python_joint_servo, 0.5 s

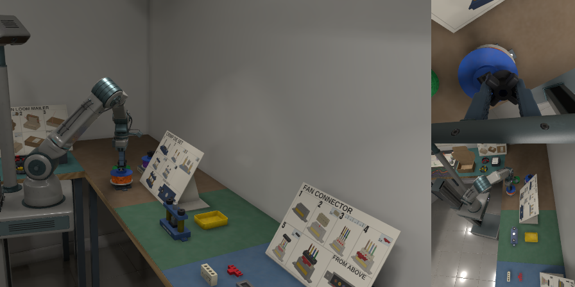R joints 13 40 68 115 -46 58 -87, 407 270 991, 0 -1 -100, -25 -97 1, 33. Torso joints 550. Camera 164 -1706 1670, 33 90 -28, 94 -33 5
arm.servo_j([0.235, 0.699, 1.195, 2.015, -0.800, 1.004, -1.520])
arm.gripper.move(0.033)
torso.move(0.550)

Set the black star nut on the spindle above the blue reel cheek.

arm.servo_j([0.132, 0.702, 1.185, 1.997, -0.796, 1.010, -1.438])
arm.gripper.move(0.021)
torso.move(0.549)
